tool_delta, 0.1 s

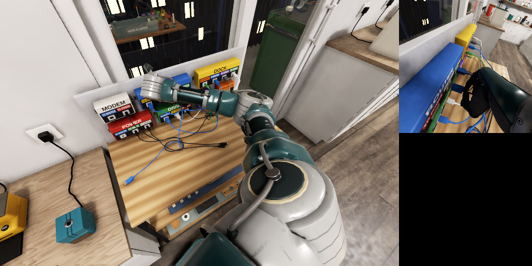R -97 497 568, -16 93 34, 88 -2 48, 0, tips 16 39 105, 19 54 107, 6 46 62, -10 42 56, -22 42 51. Base. Head -46 52. Camera 671, 0 79 62, 100 0 0

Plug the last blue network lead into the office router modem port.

R506499502499500501501t503513492i503487491m500500500r500500500l500500500 B500500500
